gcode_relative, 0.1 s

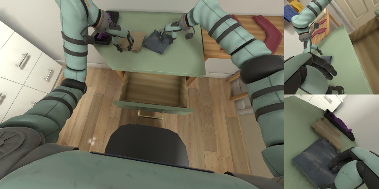R 683 -52 792, 3 8 -100, 40 91 9, 39, tips 13 14 104, 18 65 105, 4 66 106. L 526 140 875, 0 0 -100, -40 92 0, 24, tips 13 -21 105, 18 -57 105, 4 -58 105. Base. Camera 209 10 1202, 33 8 -94, 13 -99 -4

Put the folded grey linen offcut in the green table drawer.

T1 G91 G1 X1.1 Y0.2 Z-0.1 A0.0 B0.0 C0.0 S38.9
T2 G91 G1 X0.0 Y0.0 Z0.0 A0.0 B0.0 C0.0 S23.8
